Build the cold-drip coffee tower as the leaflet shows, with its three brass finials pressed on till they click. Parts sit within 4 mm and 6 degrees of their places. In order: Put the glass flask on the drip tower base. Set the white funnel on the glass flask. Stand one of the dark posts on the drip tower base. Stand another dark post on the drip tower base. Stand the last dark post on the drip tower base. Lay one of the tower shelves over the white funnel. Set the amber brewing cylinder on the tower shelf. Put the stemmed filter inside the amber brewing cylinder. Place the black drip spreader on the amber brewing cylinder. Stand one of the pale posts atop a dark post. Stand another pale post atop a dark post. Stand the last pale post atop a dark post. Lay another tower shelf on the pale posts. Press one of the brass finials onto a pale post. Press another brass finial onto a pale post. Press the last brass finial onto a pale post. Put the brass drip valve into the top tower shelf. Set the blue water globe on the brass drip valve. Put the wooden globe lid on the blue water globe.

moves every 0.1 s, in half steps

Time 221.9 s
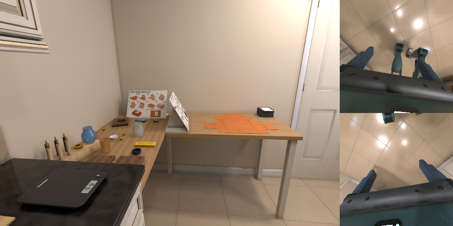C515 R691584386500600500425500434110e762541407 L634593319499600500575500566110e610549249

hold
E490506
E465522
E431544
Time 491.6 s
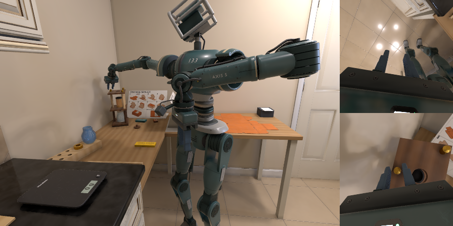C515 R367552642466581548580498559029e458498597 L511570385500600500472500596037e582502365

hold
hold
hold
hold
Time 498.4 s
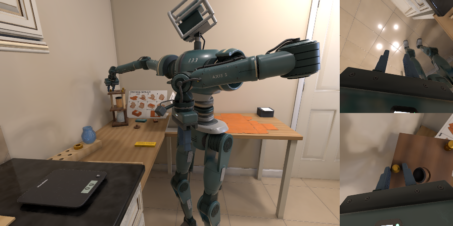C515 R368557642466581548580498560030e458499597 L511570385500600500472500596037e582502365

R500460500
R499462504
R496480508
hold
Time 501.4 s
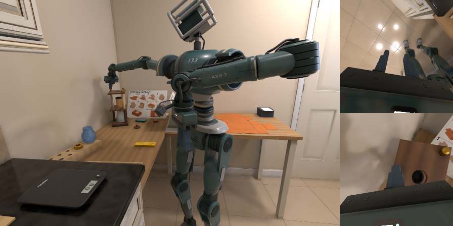C515 R367551643466581548580498560000e458499597 L511570385500600500472500596037e582502365

hold
hold
hold
hold
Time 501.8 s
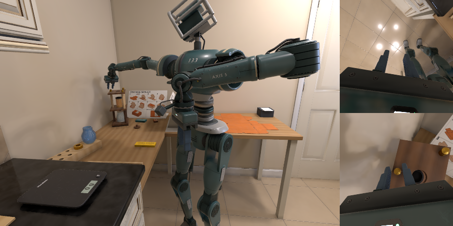C515 R367551643466581548580498560031e458499597 L511569385500600500472500596037e582502365

hold
R501504497
R504512494
R502524495
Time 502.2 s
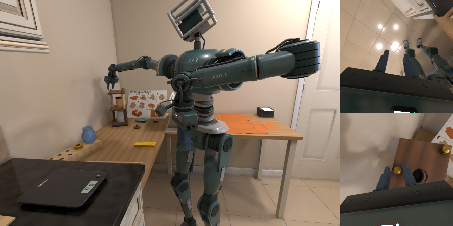C515 R368553642466581548580499560031e459498597 L511570385500600500472500596037e582502365

R502532499
R500526500
hold
hold
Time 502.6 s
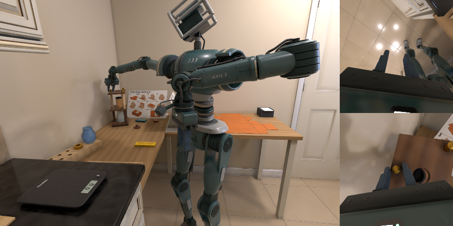C515 R368557642466581548580498560031e458499597 L511570385500600500472500596037e582502365

hold
R500500500500500500469
hold
hold
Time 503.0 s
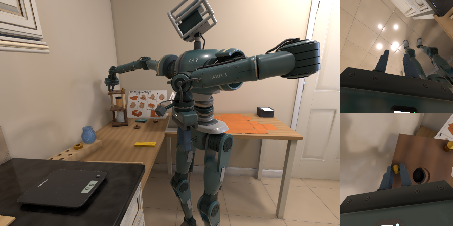C515 R368557642466581548580498560018e458499597 L511570385500600500472500596037e582502365

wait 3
R500498500
R500494500
hold
R500494500
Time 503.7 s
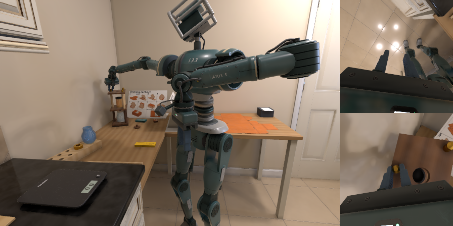C515 R368556642466581548580498560017e458499597 L511570385500600500472500596037e582502365

hold
hold
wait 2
R500502500
R500506500500500500518
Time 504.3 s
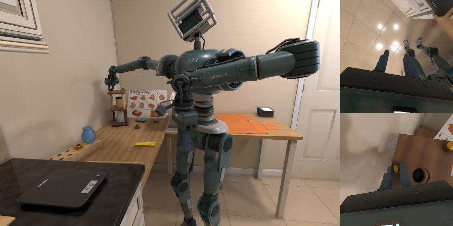C515 R368556643466581548580499560017e458499597 L511570385500600500472500596037e582502365

R500508500
hold
hold
R500496500
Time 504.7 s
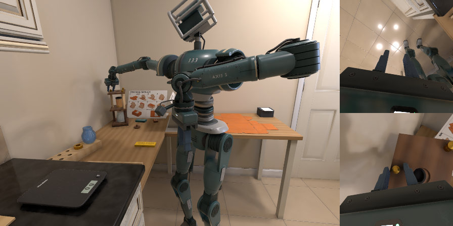C515 R368557643466581548580499560035e458499597 L511570385500600500472500596037e582502365

R502474499
R501446497500500500531
R500428481497502499500e505492502
R498432458497504497500
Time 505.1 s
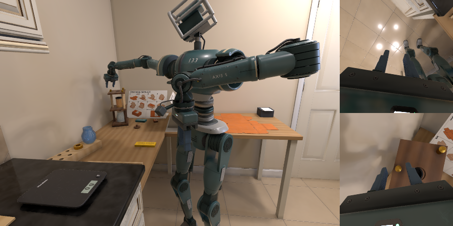C515 R368546640467582547581499559051e459497597 L511570385500600500472500596037e582502365

R494468428494506496500
R490506406494506496500
R491534395494508496500
R491544395494508496500
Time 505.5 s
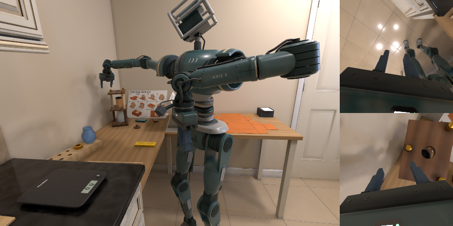C515 R366547621471584546584499555066e457498596 L511570385500600500472500596037e582502365

R491548397492508494500
R491548397492506494500
R491548397492506496500
R491548395492508496500
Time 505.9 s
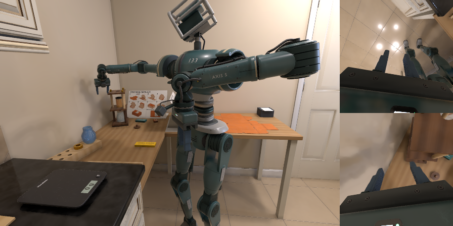C515 R364557599476587542586499551066e452507593 L511570385500600500472500596037e582502365

R489548398492508496500
R489548396492508496500
R491546397492508496500e463558454
R491546397492506496500e463550449
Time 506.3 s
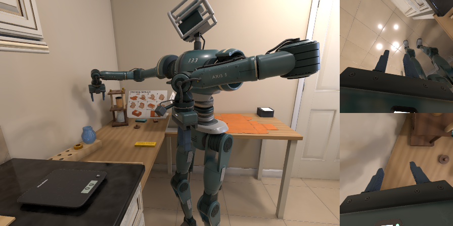C515 R362567578481590539589500545066e444521585 L511569385500600500472500596037e582502365

R491548397492506496500e464544445
R489548398492508496500e465546438
R489546396493508498500
R489546398493506498500
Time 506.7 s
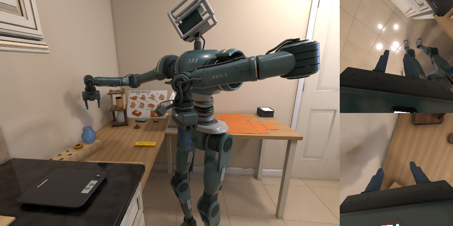C515 R360577556484592535591500541066e436530572 L511570385500600500472500596037e582502365

R493542407493506498500
R493536420495506498500
R494528441495504498500
R496520457
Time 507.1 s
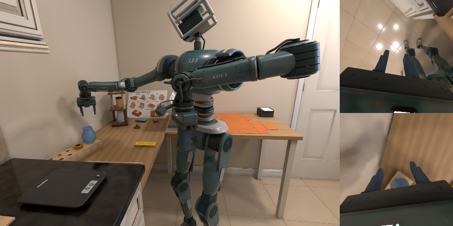C515 R359584541487594532593500537066e432536560 L511570385500600500472500596037e582502365

R498510477
hold
hold
hold
B501502500
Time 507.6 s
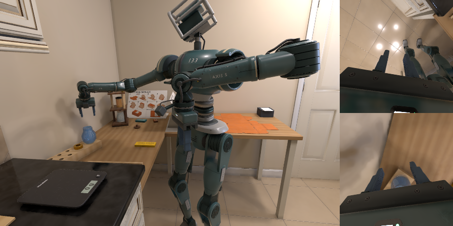C515 R359585539487594532593500537066e431537557 L511570385500600500472500596037e582502365

B505506500
B512513500
B518521499
B523527499
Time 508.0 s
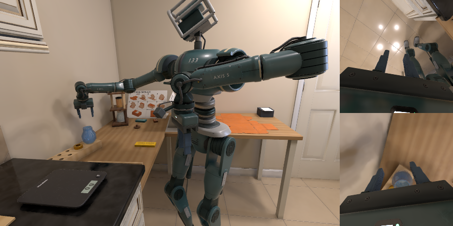C515 R358585531487594531593500537066e431536551 L510569377500600500472500596037e581502358

B526531499
B529534499
B530535499
B530534499
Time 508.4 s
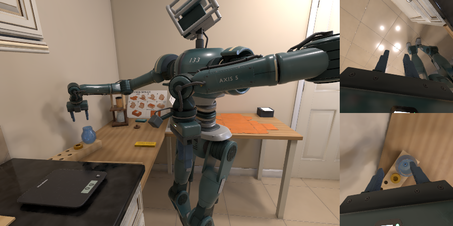C515 R357585513487594532593500537066e430536534 L509570358500600500472500596037e580502340

B528532499
B524528499
B520524499
B515517499
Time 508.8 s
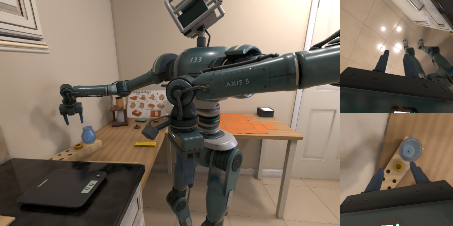C515 R356585498487594532593500537066e429537518 L507570343500600500473500596037e578502324

B509510500
hold
hold
hold
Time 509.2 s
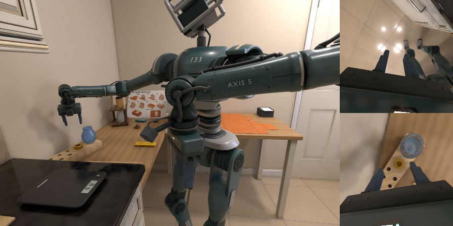C515 R356585497487594532593500537066e429536514 L507569341500600500473500596037e578502321

hold
hold
hold
hold
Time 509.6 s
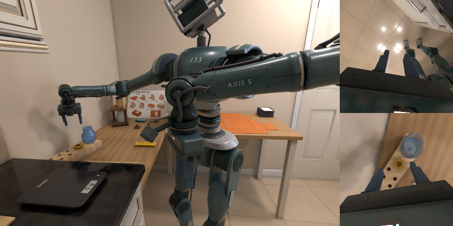C515 R356585496487594532593500537066e429536515 L507570341500600500473500596037e578502321

R500522500
R500546500
R502574499
R501588497
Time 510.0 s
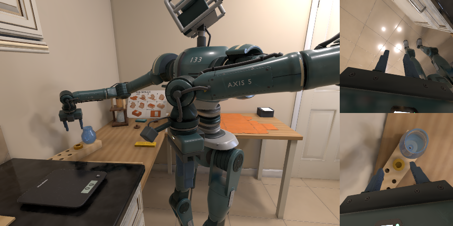C515 R356596496488594532593500537066e429539514 L507570341500600500473500596037e578502321

R501590497
R501580497
R500560500
R500544500
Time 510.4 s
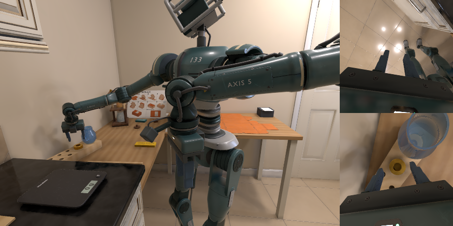C515 R356611496487594532593500537066e431545509 L507570341500600500473500596037e578502321

R500522500
hold
hold
hold
R500522500
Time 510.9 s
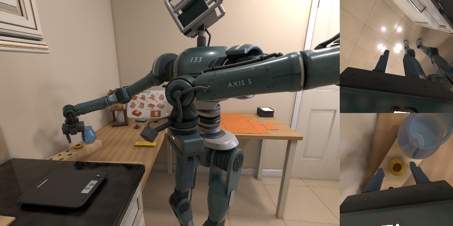C515 R356613496487594532593500537066e431545508 L507570341500600500473500596037e578502321

R500544500
R499550498
R499538498
R499522498
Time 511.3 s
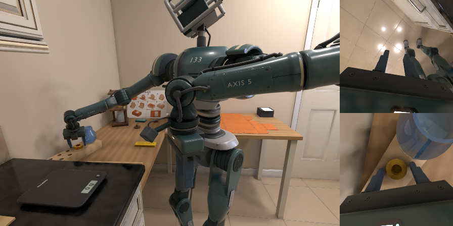C515 R356621496488594532593500537066e431548503 L507570341500600500473500596037e578502321

hold
hold
hold
R500500500500500500493
hold
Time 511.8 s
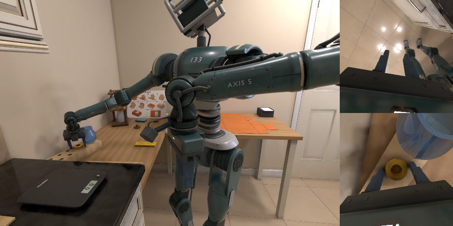C515 R356622496487594532593500537062e431548503 L507570341500600500473500596037e578502321

R500500500500500500493
hold
R500500500500500500493
hold
